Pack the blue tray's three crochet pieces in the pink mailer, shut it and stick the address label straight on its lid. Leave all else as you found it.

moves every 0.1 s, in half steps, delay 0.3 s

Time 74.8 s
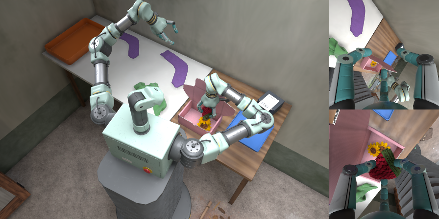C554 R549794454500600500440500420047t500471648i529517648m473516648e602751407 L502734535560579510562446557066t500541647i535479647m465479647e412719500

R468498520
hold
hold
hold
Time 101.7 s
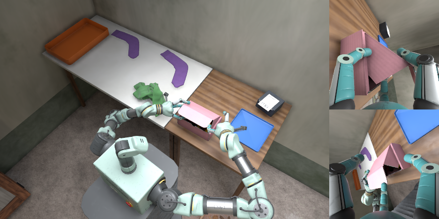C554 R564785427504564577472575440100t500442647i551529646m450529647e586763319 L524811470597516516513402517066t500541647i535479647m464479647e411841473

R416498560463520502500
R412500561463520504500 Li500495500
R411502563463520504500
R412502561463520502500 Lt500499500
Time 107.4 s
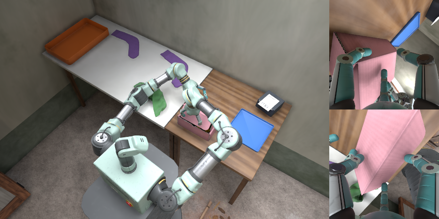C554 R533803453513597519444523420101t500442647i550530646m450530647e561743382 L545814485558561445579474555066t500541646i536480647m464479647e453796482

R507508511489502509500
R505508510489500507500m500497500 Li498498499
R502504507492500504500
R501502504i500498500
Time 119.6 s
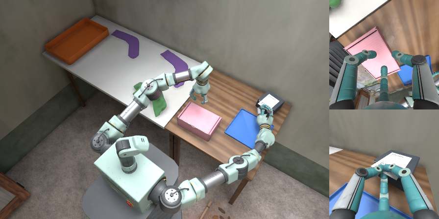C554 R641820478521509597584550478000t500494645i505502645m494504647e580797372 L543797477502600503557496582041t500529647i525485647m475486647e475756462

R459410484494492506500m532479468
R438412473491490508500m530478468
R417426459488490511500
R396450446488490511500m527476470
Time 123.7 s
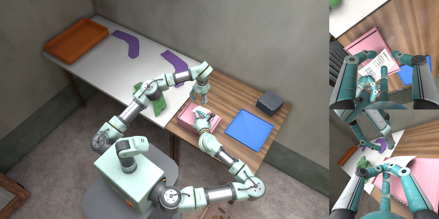C554 R538801454488527595547586481000t500494645i507500645m499507645e589788344 L543797477502600503557496582041t500529647i525485647m475486647e475756462

hold
hold
hold
R498498499
hold
R500498500
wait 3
R496508501 L506506494
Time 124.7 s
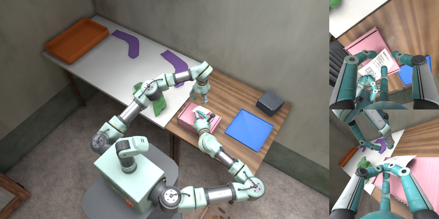C554 R538801454488527595546587481000t500494645i507500645m499507645e589789344 L543797477502600503557496582041t500529647i525485647m475486647e475756462

R496518501499500502500e497538495 L516516484
R493524496e496556492 L530530472
R491524490e496568488 L536540468
R487522487e494576485 L531548470
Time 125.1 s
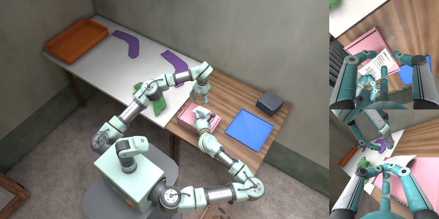C554 R539802454488527595546587481000t500494645i507500645m499507645e589790344 L544797477502600503557496582041t500529647i525485647m475486647e475757462

R489520488e489574490 L521548482
R490510492e491558490 L508544490
Re494534492 L501540496
R496498499 L496532499
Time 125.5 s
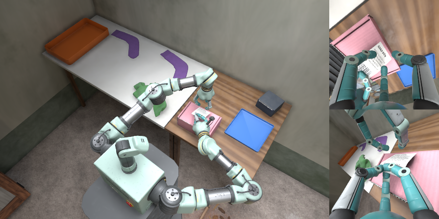C554 R538806453487527595545587481000t500494645i507500645m499507645e588799344 L549804472502600503557496582041t500529647i525485647m475486647e480761459

R497498501 L498528499
R503498505 L498524499
R505498510 L498522499
R503498510 L496518501
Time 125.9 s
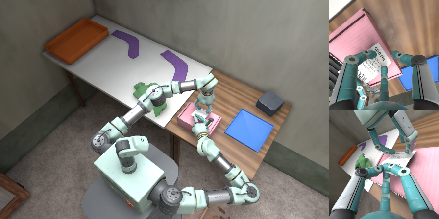C554 R537808452487527595545587481000t500494645i507500645m499507645e587805344 L551812471502600503557496582041t500529647i525485647m475486647e480766460

R500496506 L496516501
L496512501i501500500
hold
R497496501
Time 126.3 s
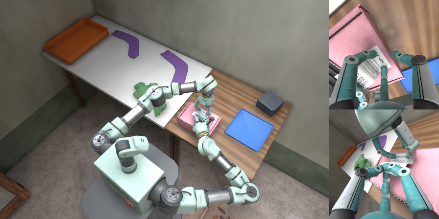C554 R538808453487527595545587481000t500494645i507500645m499507645e587805344 L551816471502600503557496582041t500529647i524485647m475486646e480769461

Lm500499501
Li501499501
Lm500498501
Rt500514492i481491487m515487487
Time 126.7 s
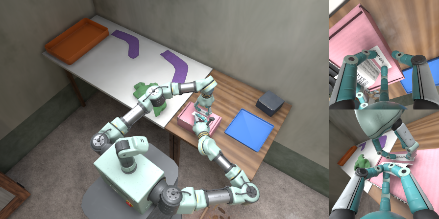C554 R538808453487527595545587481000t500494645i507500645m499507645e587805344 L551816471502600503557496582041t500529647i525486646m475486646e480769462

Rt500499500i499500500m501500500 Li502499502
Rt500499500i501501500m499501500 Li502498502
Rt500498500i502501500m497501500 Lm499498502
Rt500498499i502502499m496500499 Lm499497502
Rt500493500i506505500m490502500
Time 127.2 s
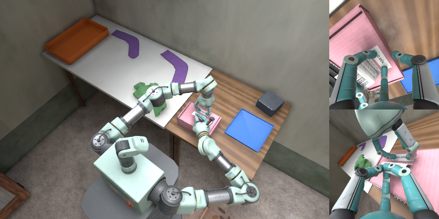C554 R538808453487527595545587481000t500493646i507501646m499508645e587805344 L551816471502600503557496582041t500529647i525486646m475486646e480769462

Rt500487500i513510500m482506501
Ri511509501m480506502
Rm480505502 Li503498502
Rt500497501i502503501m483502502
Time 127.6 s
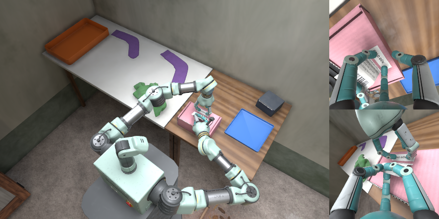C554 R538808453487527595545587481005t500490646i510502646m497510645e587805344 L551816471502600503557496582041t500529647i524486646m475486646e480769462

Rm487499501 Li502497502
Rt500499500m490497501
Rm494495502 Li502496502m497499501
Rm496494502
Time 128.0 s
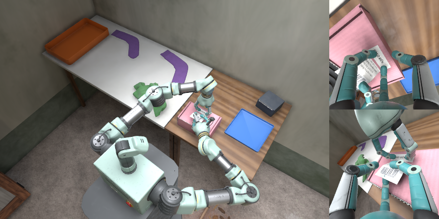C554 R538808453488527595545587481032t500477646i521511646m480517645e587805344 L551816471502600503557496582041t500529647i525487646m476485647e480769462

Rm498494502 Lm497500501
Rm499495501 Li502495502
Rm500496501 Lm497501501
R494496494m506500500 Lm497501501
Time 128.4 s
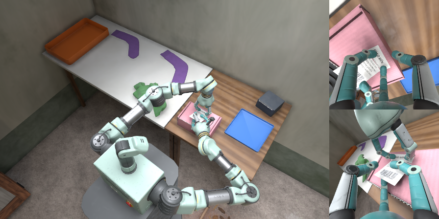C554 R538808453488527595545587481036t500476646i521512647m473515646e587805344 L550816471502600503557496582041t500529647i525487647m476484647e480769462

R487496481m507501499
R481496470e496530480 Lm497502501
R476496464m503501499e489550482 Li503494502
R477494463e488560479
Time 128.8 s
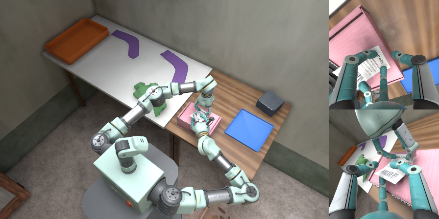C554 R538808453487527595545587481035t500476646i521512647m474510648e587805344 L550816471502600503557496582041t500529647i525487647m475484647e480769462

R482494460e490548473 Lm497503501
R505490455e498524449
R532484450 L499510502
R562478443 L499498502i504493502m497503501
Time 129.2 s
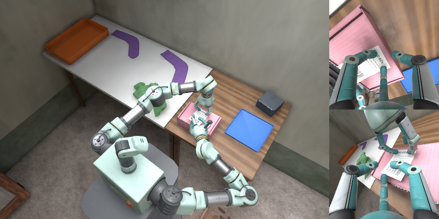C554 R534807447487527595545587481032t500476646i521512647m479512646e586811342 L550816471502600503557496582041t500529647i525487647m475484647e480769462

R581472436 L500482500m497503501
R591470431 L492472491i504494501m497503501
R594468428 L484466480i502498500m501500500
R589470431 L470476464i498504499m502499499
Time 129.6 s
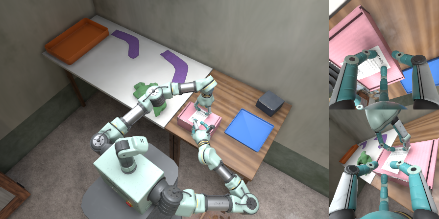C554 R537806440487527595545587481032t500476646i521512647m479512646e587811332 L550816471502600503557496582041t500529647i525486647m475485647e480769461

R585470436 L463490454i497505499m503498499
R570474448 L468508457
R553480461 L478520471e487530519
R530486479 L489528488e499536510
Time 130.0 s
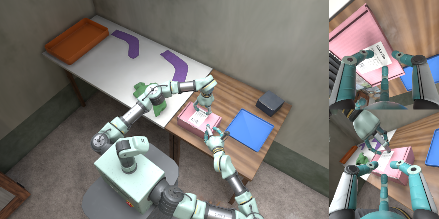C554 R555801427487527595545587481032t500476646i521512647m479512646e586801308 L549812468502600503557496582045t500529647i528481648m473487647e478766463

L495530496
R501496498 L496522499
hold
L497498501
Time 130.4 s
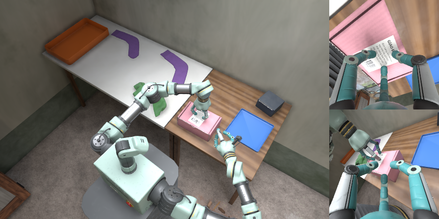C554 R565798419487527595545587481032t500476646i521512647m479512646e582794296 L545815463503600504557496582042t500529647i525485647m475485647e474769467

L497482501
L494472494
L485466482
R494494500 L474476466
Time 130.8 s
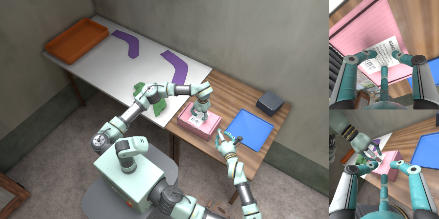C554 R566798419487527595545587481032t500476646i521512647m479512646e582794295 L545816462502600503557496582041t500529647i525486646m475487646e474771468

L465488454
L467506459
L478520471
L489528488
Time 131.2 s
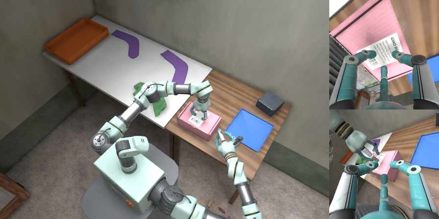C554 R566798419487527595545587481032t500476646i521512647m479512646e582794295 L543812460502600503557496582042t500529647i525485647m475485647e473768468

L495530496
L496522499
hold
L497498501
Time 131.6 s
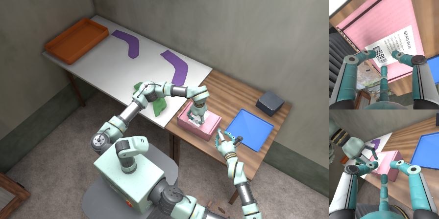C554 R566798419487527595545587481032t500476646i521512647m479512646e582794295 L539815454503600503557496582042t500529647i525485647m475485647e471771471

L497482501
L492472491
L484466478
L470476458
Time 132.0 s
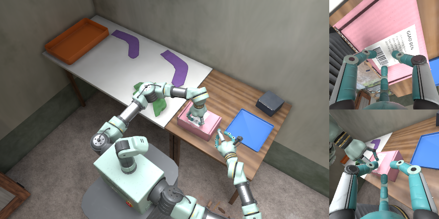C554 R566798419487527595545587481032t500476646i521512647m479512646e582794295 L539816454502600503557496582041t500529647i525486646m475486646e471772471

L459490446e496516507
L462508451
L475520468
L488528485
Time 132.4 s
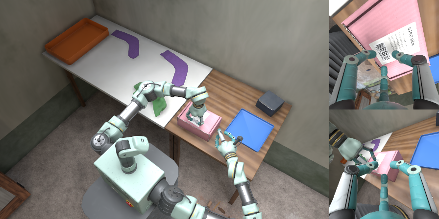C554 R566798419487527595545587481032t500476646i521512647m479512646e582794295 L537812451502600503557496582042t500529647i525485647m475485647e470769471

L496530494
L496522499
hold
hold
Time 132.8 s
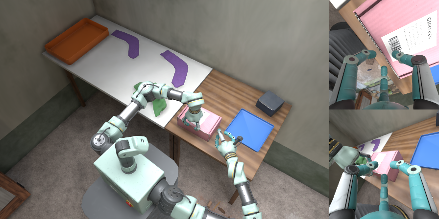C554 R566798419487527595545587481032t500476646i521512647m479512646e582794295 L532815445503600503557496582042t500529647i525485647m475485647e469773472

hold
hold
Lt500501501
hold
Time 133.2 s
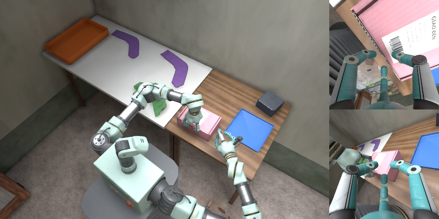C554 R566798419487527595545587481032t500476646i521512647m479512646e582794295 L532817444503600504557495582041t500528646i525485647m475485647e469774473

R497498503
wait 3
L498492499t500502501
L495474503
L484448511
L465424522t500499500
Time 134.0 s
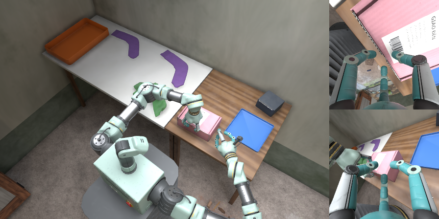C554 R566798419487527595545587481032t500476646i521512647m479512646e582794295 L532817444503600504557494582042t500529646i525485647m475485647e469774473

L438422538
L419432553
L407446562
L410454560
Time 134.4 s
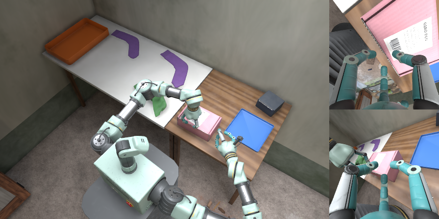C554 R566798419487527595545587481032t500476646i521512647m479512646e582794296 L529809447502600503557496582042t500530647i525485647m475485647e467769473

L427464547
L446472535
L470484519e480502508
hold
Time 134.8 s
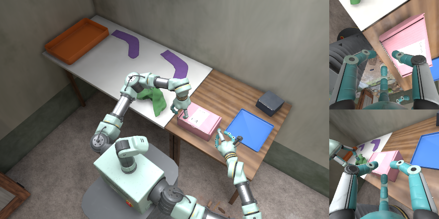C554 R566798419487527595545587481032t500476646i521512647m479512646e582794295 L516801456503600503557496582042t500529647i525485647m475485647e452762480

hold
hold
L496496499
hold
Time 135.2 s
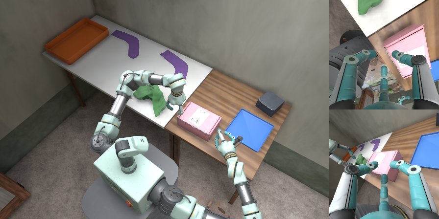C554 R566798419487527595545587481032t500476646i521512647m479512646e582794295 L510797460503600503557496582042t500529647i525485647m475485647e446761482

hold
hold
hold
hold
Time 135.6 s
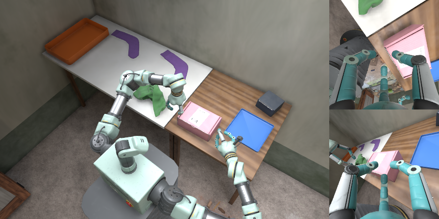C554 R566798419487527595545587481032t500476646i521512647m479512646e582794295 L510797460502600503557496582042t500529647i525485647m475485647e446761482

hold
hold
hold
hold
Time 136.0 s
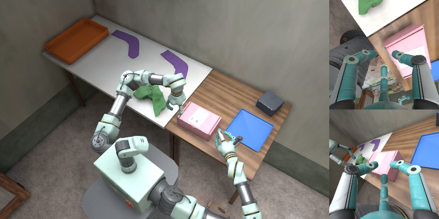C554 R566798419487527595545587481032t500476646i521512647m479512646e582794295 L509797460502600503557496582042t500529647i525485647m475485647e446761482

hold
hold
hold
hold
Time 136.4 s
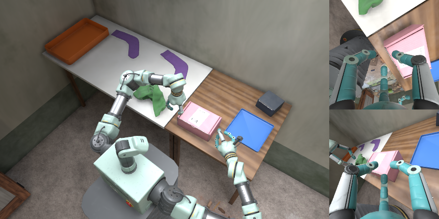C554 R566798419487527595545587481032t500476646i521512647m479512646e582794295 L509797460502600503557496582042t500529647i525485647m475485647e446761482

done
